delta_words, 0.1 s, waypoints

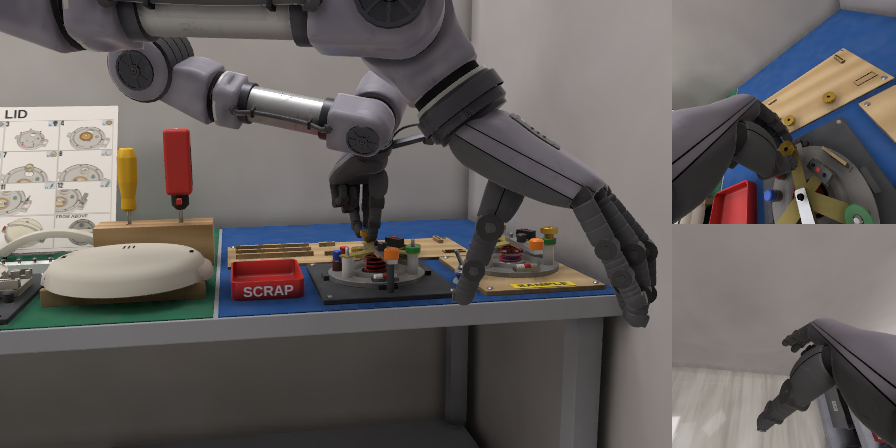R 152 139 492, 0 100 0, 95 0 -30, 96, tips 15 -12 123, 26 105 124, 5 106 125, -16 106 122, -40 102 103. L 48 193 1063, 1 100 -1, 28 -1 -96, 19, tips 15 -29 125, 22 -63 126, 5 -62 125, -12 -43 56, -28 -40 51. Base. Camera 253, 0 17 99, 100 1 0

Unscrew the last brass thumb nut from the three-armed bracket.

R left 1 tipaway 0 L left 2 down 1 ccw 50 tipleft 1 close 14t501487497i499509497m500507497r500500500l500500500 B500500499
